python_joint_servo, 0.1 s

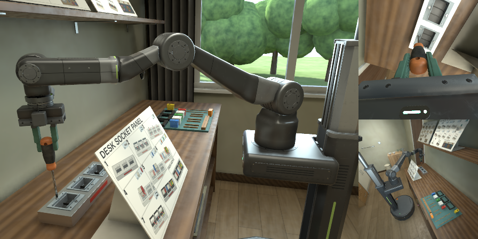R joints -33 74 14 0 92 -82, 735 367 222, 0 0 -100, -90 -44 0, 31. Torso joints 520. Base. Camera 216 979 541, 20 -93 -32, -98 -21 0
arm.servo_j([-0.583, 1.297, 0.238, 0.001, 1.601, -1.440])
arm.gripper.move(0.031)
torso.move(0.520)
base.move(0.000, 0.000, 0.000)

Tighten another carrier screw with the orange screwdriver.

arm.servo_j([-0.583, 1.298, 0.242, -0.002, 1.597, -0.920])
arm.gripper.move(0.021)
